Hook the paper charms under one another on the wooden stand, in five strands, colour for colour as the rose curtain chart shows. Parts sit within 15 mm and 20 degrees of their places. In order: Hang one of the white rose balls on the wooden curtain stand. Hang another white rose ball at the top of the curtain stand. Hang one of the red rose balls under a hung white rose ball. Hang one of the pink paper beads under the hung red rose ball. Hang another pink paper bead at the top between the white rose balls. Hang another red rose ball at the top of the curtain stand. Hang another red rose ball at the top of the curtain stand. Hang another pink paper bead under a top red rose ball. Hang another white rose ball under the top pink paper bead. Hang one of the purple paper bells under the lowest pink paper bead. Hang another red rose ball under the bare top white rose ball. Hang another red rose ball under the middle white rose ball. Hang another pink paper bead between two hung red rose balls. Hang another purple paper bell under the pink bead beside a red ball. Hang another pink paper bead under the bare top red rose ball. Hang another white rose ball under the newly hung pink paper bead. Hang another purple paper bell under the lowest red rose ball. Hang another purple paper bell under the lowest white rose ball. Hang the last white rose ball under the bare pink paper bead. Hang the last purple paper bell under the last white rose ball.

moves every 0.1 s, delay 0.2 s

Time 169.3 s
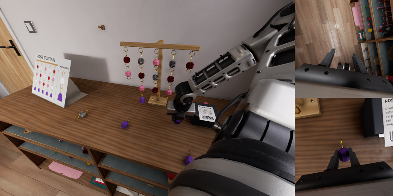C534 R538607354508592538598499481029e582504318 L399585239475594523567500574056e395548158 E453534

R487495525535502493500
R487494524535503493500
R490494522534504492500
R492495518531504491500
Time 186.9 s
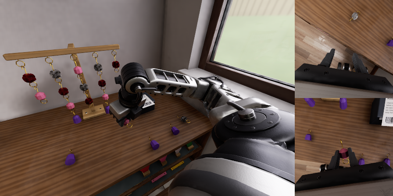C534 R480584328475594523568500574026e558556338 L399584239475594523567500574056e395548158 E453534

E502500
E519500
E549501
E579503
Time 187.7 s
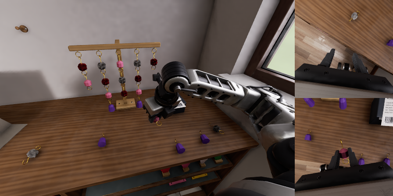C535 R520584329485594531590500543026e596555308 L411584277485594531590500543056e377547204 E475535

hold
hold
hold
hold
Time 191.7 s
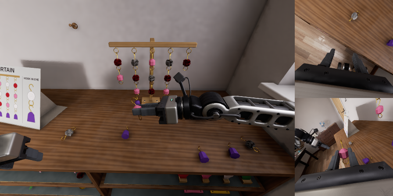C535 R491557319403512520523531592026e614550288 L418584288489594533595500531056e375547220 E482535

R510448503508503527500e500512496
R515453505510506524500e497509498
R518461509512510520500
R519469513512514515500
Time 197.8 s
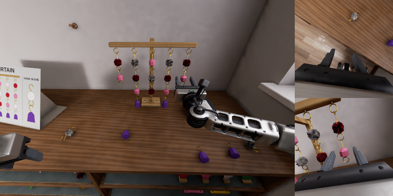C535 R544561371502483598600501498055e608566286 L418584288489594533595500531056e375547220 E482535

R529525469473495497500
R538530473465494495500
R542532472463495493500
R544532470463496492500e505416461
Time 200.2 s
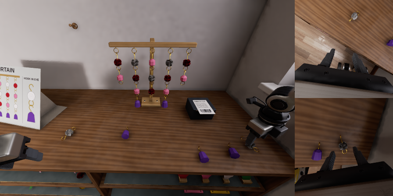C535 R611605320519598507593480531055e608493274 L418584288489594533595500531056e375547220 E482535

hold
R501512503500499500500
R502524505
R502526504
R503521502
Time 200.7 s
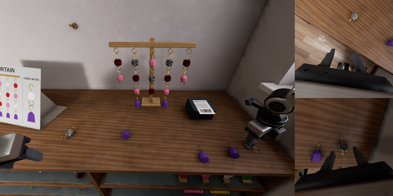C535 R612610321519598507593480531055e609497277 L419584288489594533595500531056e375547220 E482535

R502512500 L500500500
R500504500 L500500500
hold
hold
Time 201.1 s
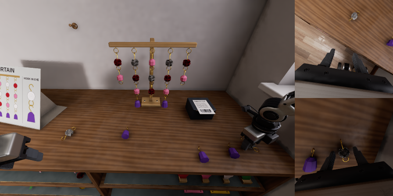C535 R612616321519598507593480531055e611502279 L419584288489594533595500531056e375547220 E482535

R500500500
hold
hold
R500500500500500500472
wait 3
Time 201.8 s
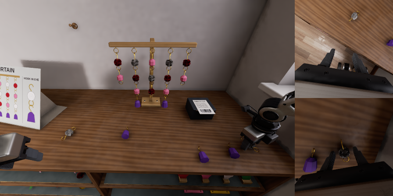C535 R612616321519598507593479531033e611502279 L418584288489594533595500531056e375547220 E482535

R500492500
R499478501
R490467507504501502500e491476487
R476463518511504505500e490475485
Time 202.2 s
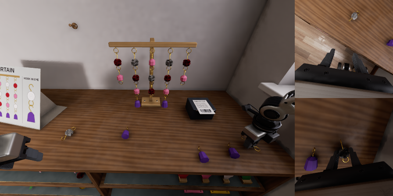C535 R612612322519598507593480531032e610499277 L418584288489594533595500531056e375547220 E482535

R465467527517506508500e490479487
R459476530521506509500e495489491
R457483530523506509500e509505490
R460488527523506508500e528528486
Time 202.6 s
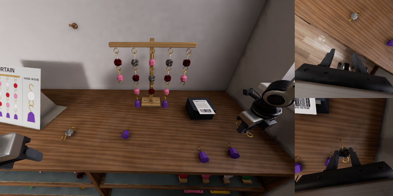C535 R598598332511595529597483520032e606490272 L419584288489594533595500531056e375547220 E482535

R464490525523505507500e538549485
R465491526524505505500e535562493
R464491527524505504500e525567505
R463491527526506504500
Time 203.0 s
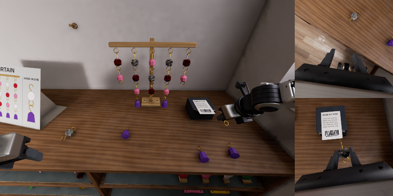C535 R581593343505580559599488507032e620509267 L418584288489594533595500531056e375547220 E482535

R463491526527506503500
R465491525528506502500
R466491524527507501500e479587519
R465491523527507501500e467577520
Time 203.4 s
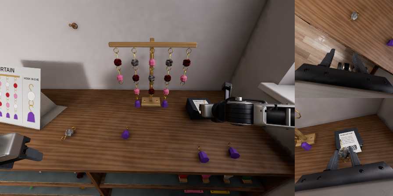C535 R567589353507556583600493496032e624535272 L418584288489594533595500531056e375547220 E482535

R463490523527507499500
R465491521527507498500
R472493515521506498500
R481496509514504499500
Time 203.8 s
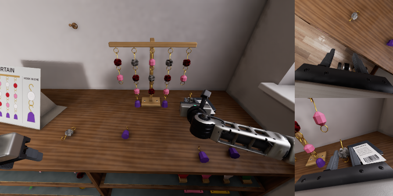C535 R549584365519513597598499481032e605576282 L418584288489594533595500531056e375547220 E482535

R491498504507501499500
R498499501502500499500
hold
R500500500
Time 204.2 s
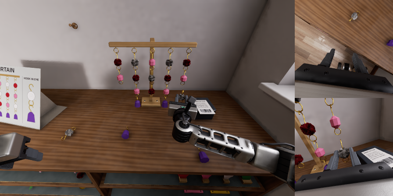C535 R544583367523500597597500477032e598583284 L419584288489594533595500531056e375547220 E482535

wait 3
R501500508
R501500516
R500500521500500501500
R500499522
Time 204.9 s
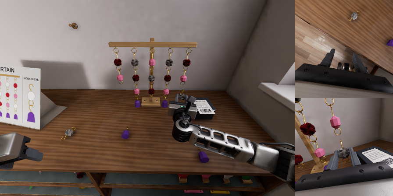C535 R544583369523500597597500477032e597583285 L419584288489594533595500531056e375547220 E482535

R500494518
R501490512
R501488505
R500487501
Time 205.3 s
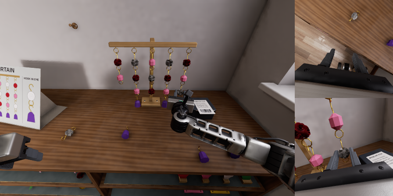C535 R544582378523500597597501477032e594582288 L418584288489594533595500531056e375547220 E482535

R499492496
R499498492
R500503491
R500505492
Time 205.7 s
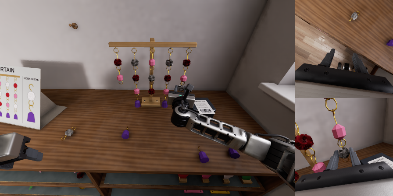C535 R544577378523500597597501477032e595581289 L419584288489594533595500531056e375547220 E482535

R500506495
R500506498
R500504499
hold
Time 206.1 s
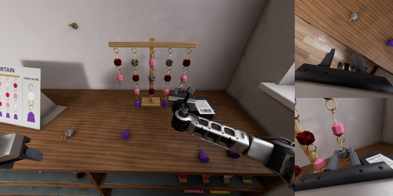C535 R544579375523500597597501477032e595582287 L418584288489594533595500531056e375547220 E482535

hold
hold
hold
R500500500500500500524
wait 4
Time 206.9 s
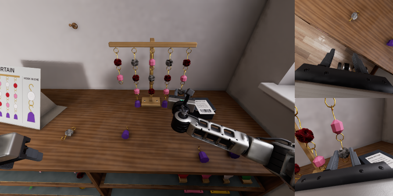C535 R544580375523500597597501477032e595582287 L419584288489594533595500531056e375547220 E482535

hold
R498500493
R495500480
R494502468497499501500
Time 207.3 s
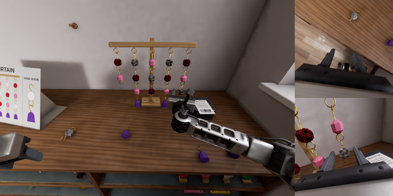C535 R544580374523500597597501477056e596582287 L418584288489594533595500531056e375547220 E482535

R495506459491499502500
R500511459482498504500
R506518466471497506500
R509522470465496506500
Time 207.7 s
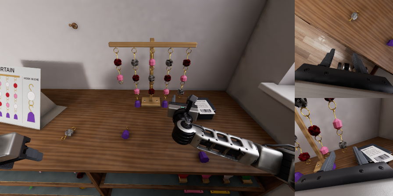C535 R542583357520515597598501479056e600582282 L419584288489594533595500531056e375547220 E482535

R509523468462496506500
R510522467462496506500
R510521466462496506500
R510520465461496505500
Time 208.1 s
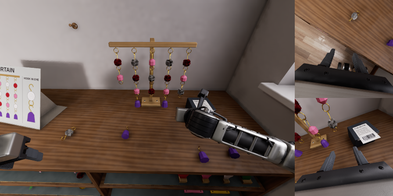C535 R547592343511565575599500485056e607575281 L419584288489594533595500531056e375547220 E482535

R510518464461496504500
R510517463461495504500e509481502
R511516463461496504500e510474505
R512513465463497503500e508478505
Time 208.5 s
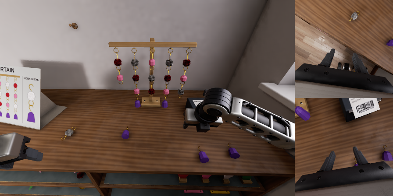C535 R550600329503594533600500491056e610570281 L419584288489594533595500531056e375547220 E482535

R510511467465497502500e502488506
R508508473471497501500e499492507
R506505482480498501500e499493506
R504503490489499500500e500495503
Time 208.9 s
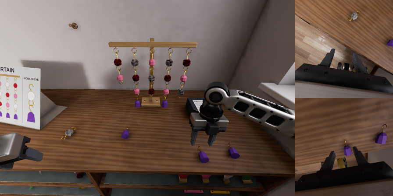C535 R555606313499597475600500497056e613560283 L418584288489594533595500531056e375547220 E482535

R502501496
R500500499499500500500
hold
hold
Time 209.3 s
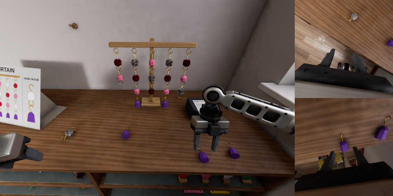C535 R556607310499594466600500498056e613559284 L419584288489594533595500531056e375547220 E482535

hold
R501511498
R501522496500499500500
R500525495
R500522496500499500500
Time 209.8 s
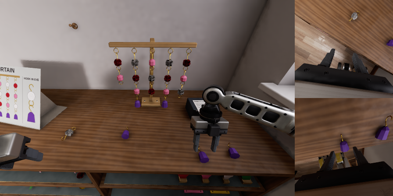C535 R556610309499594466600500499056e613560283 L419584288489594533595500531056e375547220 E482535

R500512498
R500503499
hold
R500500500
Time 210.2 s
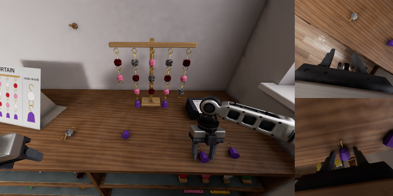C535 R556617308500594465600500500056e613562283 L418584288489594533595500531056e375547220 E482535

hold
hold
R500500500500500500470
hold
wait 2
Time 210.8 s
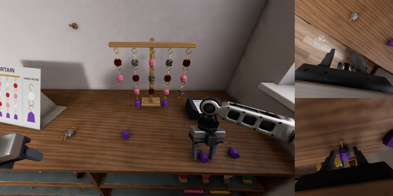C535 R556617308500594465600500500045e613562283 L418584288489594533595500531056e375547220 E482535

R500492500
R499479501
R493473510508500500500
R481479524519500500500
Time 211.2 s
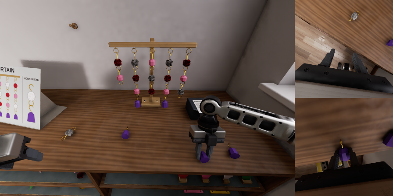C535 R556615308500594465600500500029e614560283 L418584288489594533595500531056e375547220 E482535

R471489537529500500500
R465497546535500500500
R462500549538500500500
R461500550540501500500
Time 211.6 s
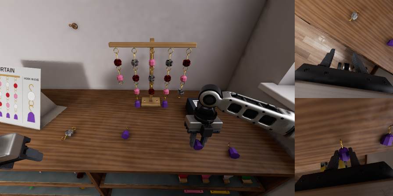C535 R549607318500600491600500500029e611562286 L418584288489594533595500531056e375547220 E482535

R461499550541501500500
R460497550540500500500
R460496549540500500500
R461495547540500500500
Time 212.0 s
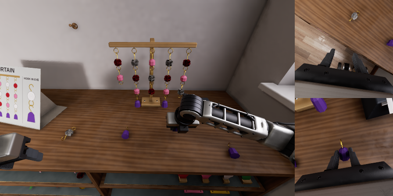C535 R530607342501584554600500499029e596575294 L418584288489594533595500531056e375547220 E482535

R463494542538500499500
R467494536534500499500
R474496527527499499500
R482498518518499499500
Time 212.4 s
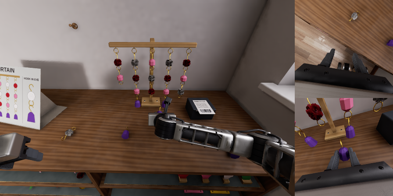C535 R513604362502541591600500498029e581584296 L419584288489594533595500531056e375547220 E482535

R490500510510499499500
hold
R500501500501500500500
hold
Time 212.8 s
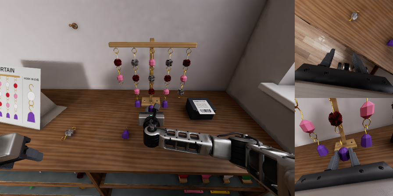C535 R506603369501518598600500498029e575586296 L419584288489594533595500531056e375547220 E482535

R500501500
hold
hold
hold
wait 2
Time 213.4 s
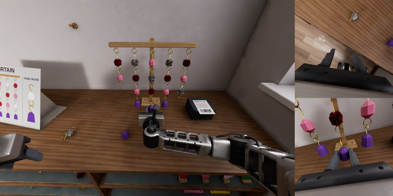C535 R506603369501517598600500498029e575586296 L418584288489594533595500531056e375547220 E482535

R501500500
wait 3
R501500508
R501500516500500499500
R501499521
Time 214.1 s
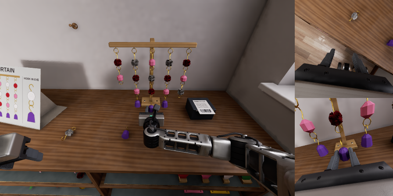C535 R507603370501517598600500499029e575586297 L418584288489594533595500531056e375547220 E482535

R501498522500500499500
R501495518
R500489513
R500487506
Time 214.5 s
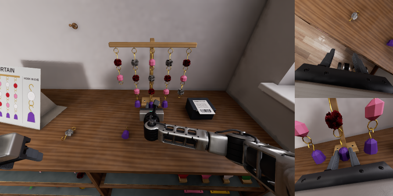C535 R507603378502517598600499498029e573585299 L418584288489594533595500531056e375547220 E482535

R501487501
R500492496
R500498493
R500503491
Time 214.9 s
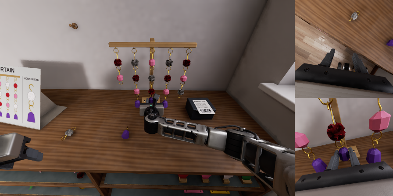C535 R507597381502517598600498498029e573582300 L419584288489594533595500531056e375547220 E482535

R500506492
R499507495
R499506497
R500504498
